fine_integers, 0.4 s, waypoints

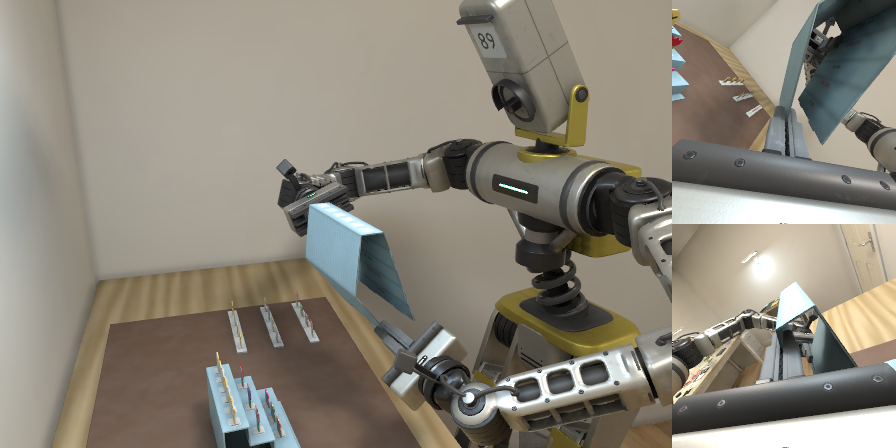R 447 -26 322, 0 100 0, 94 0 -33, 1. L 441 106 183, 8 -99 11, -78 1 62, 2. Base. Camera 856 816 605, -41 -86 -29, -90 43 -2
44652,-2568,32242,-13542,-9534,-9594,143,44081,10554,18343,13861,-5941,7915,158,0,0,0

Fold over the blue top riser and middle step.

44442,-2605,33523,-12311,-11794,-11851,35,44316,10693,17973,13663,-6566,8561,0,-58,7,-2
